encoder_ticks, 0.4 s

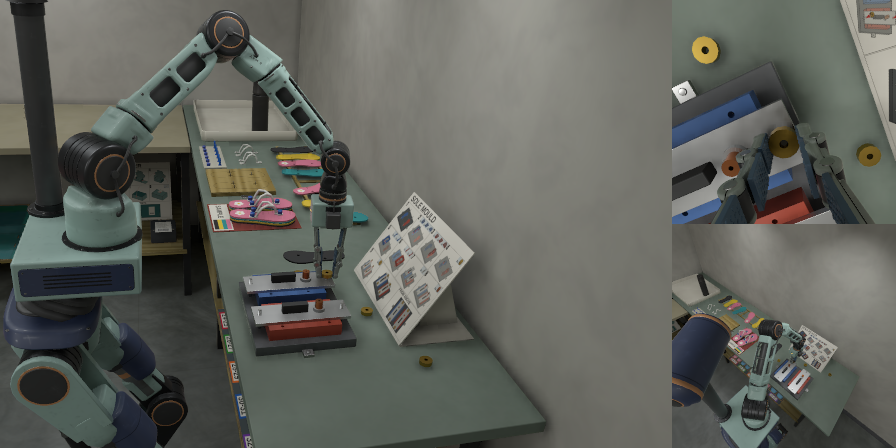R joints -34 48 -30 101 35 41 84, 526 98 820, 0 0 -100, 99 -16 0, 26. Torso joints 352. Base. Camera 137 -1208 1559, 27 87 -41, 96 -26 8
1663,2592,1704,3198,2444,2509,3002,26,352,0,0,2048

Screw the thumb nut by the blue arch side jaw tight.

1642,2593,1676,3202,2464,2516,3096,23,352,0,0,2048
